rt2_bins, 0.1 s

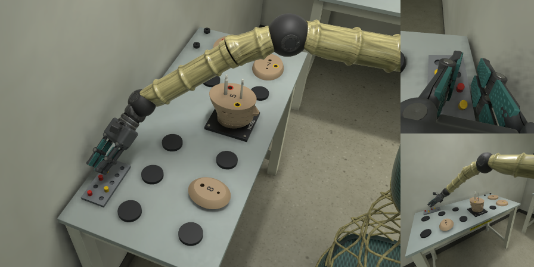R 1041 230 879, 34 77 -53, 91 -41 0, 26. Base. Camera 482 945 1932, 21 -65 -73, -95 -31 0

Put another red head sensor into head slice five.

0 129 129 127 128 128 128 196 128 128 128
